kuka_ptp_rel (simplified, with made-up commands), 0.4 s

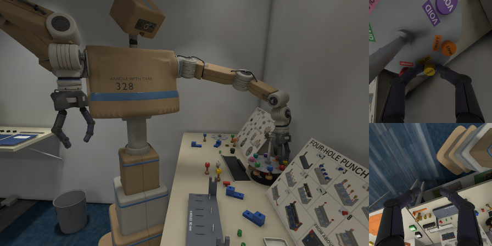R joints 130 32 -126 120 -63 22 48, 345 -250 1089, 1 0 -100, -57 82 0, 40, tips 0 -29 146, 0 28 147. L joints 72 59 -100 48 -52 8 9, 421 611 877, 21 6 -98, -26 96 0, 22, tips 0 18 147, 0 -21 146. Torso joints 599. Base. Camera 973 -206 1291, -87 43 -26, 44 90 1

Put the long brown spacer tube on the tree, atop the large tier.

R: PTP_REL {A1 -0.01, A2 0.03, A3 -0.03, A4 -0.03, A5 0.01, A6 -0.01, A7 -0.06}
R: GRIP(40.4)
L: PTP_REL {A1 5.91, A2 3.25, A3 1.58, A4 9.88, A5 -7.09, A6 -4.08, A7 0.93}
L: GRIP(36.9)
L: SET_thumb({thumb_x 0.0, thumb_y 7.6, thumb_z -0.2})
L: SET_index({index_x 0.0, index_y -4.0, index_z 0.2})
